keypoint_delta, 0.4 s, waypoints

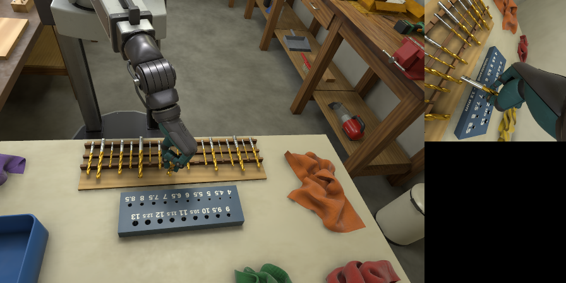R -22 554 375, -29 87 -40, 95 21 -22, 0, tips 22 36 122, 21 59 122, 6 29 74, -9 26 81, -17 28 71. Base. Camera 1468, 11 75 65, 99 -15 0

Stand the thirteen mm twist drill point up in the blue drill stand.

R483507477475460458481460449t501510496i500490497m500500500r500500500l500500500 B500500500
